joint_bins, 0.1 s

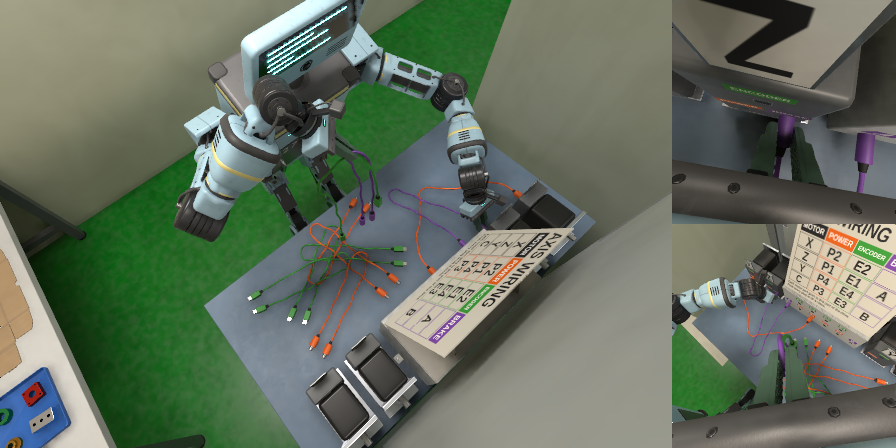R joints 139 31 -57 97 105 -96 27, 431 -80 547, 40 47 -79, 77 -64 0, 5. L joints 92 41 -80 80 55 -62 45, 667 279 46, 49 0 -87, 0 -100 0, 16. Torso joints 440. Base. Camera 807 -381 1198, -37 23 -90, 64 76 -7

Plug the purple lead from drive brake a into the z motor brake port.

128 128 128 128 128 128 128 0 128 128 128 129 128 128 128 0 128 128 128 128
